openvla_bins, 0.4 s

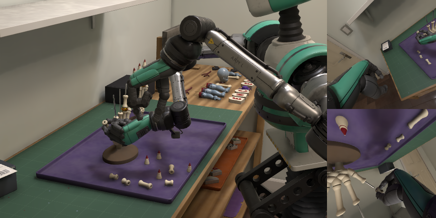R -165 48 1450, -86 -30 40, -47 78 -41, 1, tips 15 35 124, 16 59 125, 7 44 67, -10 42 60, -21 41 54. L -34 14 1055, -3 95 32, 96 11 -26, 10, tips 15 -29 125, 15 -65 126, 6 -43 74, -10 -41 66, -22 -39 60. Base. Camera 644, 3 -95 -31

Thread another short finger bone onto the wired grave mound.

130 130 132 130 127 129 0 128 128 128 128 128 128 128 128 128 128 128 128 128 128 128 128 128 128 128 128 128 28 128 128 128 128 128 128 128 128 128 128 128 128 128 128 128 128 128 128
